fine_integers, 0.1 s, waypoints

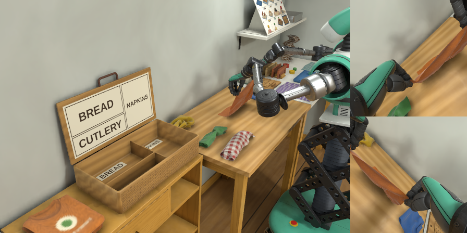R 513 -99 978, 2 1 -100, 98 19 2, 0, tips 12 40 124, 17 51 126, 5 46 123, -13 47 122, -28 49 109. L 512 129 974, 0 0 -100, -98 18 0, 0, tips 13 -43 125, 17 -53 126, 3 -47 126, -13 -47 121, -27 -49 109. Base. Camera -218 1688 1712, 53 -71 -46, -80 -59 0
51345,-9860,97800,19907,24197,316,0,1243,3964,12435,1728,5147,12571,466,4571,12348,-1250,4703,12188,-2796,4945,10948,51215,12946,97436,20094,-24116,-22,0,1255,-4343,12499,1694,-5316,12611,340,-4713,12560,-1291,-4679,12119,-2717,-4885,10944,0,0,0

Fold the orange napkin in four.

48888,-9864,96263,19660,24362,281,52,1710,6238,11450,1932,3581,11950,440,4363,12230,-1249,4777,12186,-2790,4941,10949,48759,12945,95999,19699,-24433,76,12,1752,-6791,11493,1945,-3589,11913,452,-4107,12184,-1282,-4851,12198,-2751,-4924,10941,32,0,1
